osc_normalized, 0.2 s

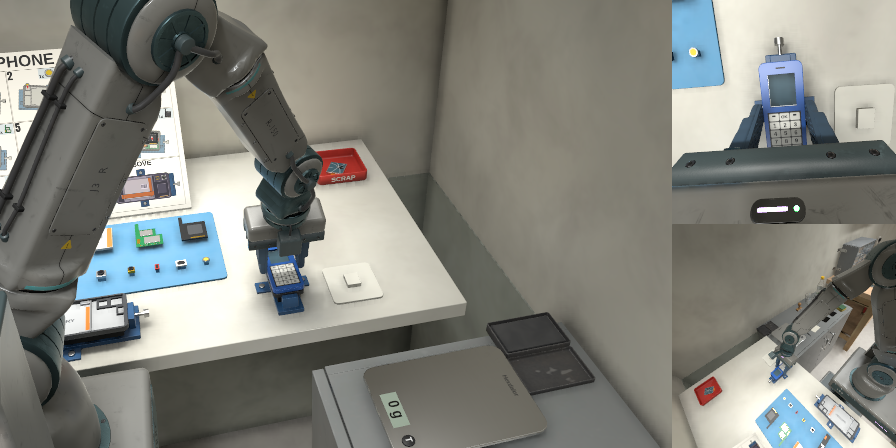R 326 -339 49, 31 1 -95, 3 -100 0, 47. Base. Camera -543 -191 725, 80 -21 -57, -25 -97 2

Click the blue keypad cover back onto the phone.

[0.002, 0.000, -0.020, -0.003, -0.014, -0.013, 0.32, 0.000, 0.000, 0.000]
